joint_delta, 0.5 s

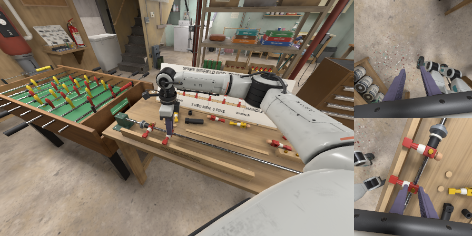R joints 85 33 -86 86 -93 91 -6, 515 -170 923, -2 0 -100, 85 -53 -1, 30. L joints 104 104 -97 130 -83 102 55, 239 418 965, -12 -5 -99, 47 -88 -1, 42. Torso joints 377. Base. Head -25 42. Camera 146 -35 1353, 67 -31 -67, -42 -91 0

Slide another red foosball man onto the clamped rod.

R512579513517511518453511 B500500500
